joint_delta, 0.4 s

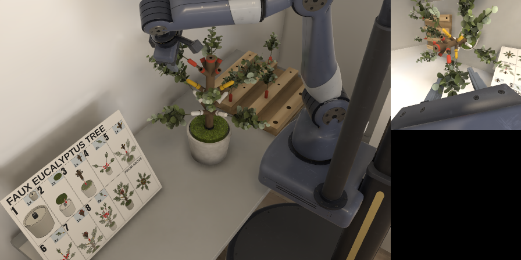R joints -45 23 68 -29 102 19, 417 212 466, 19 -49 -85, -34 78 -53, 57. Torso joints 508. Base. Camera -218 965 1173, 43 -56 -71, -80 -60 -1

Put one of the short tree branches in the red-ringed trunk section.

R503496516501488503490 B500500500
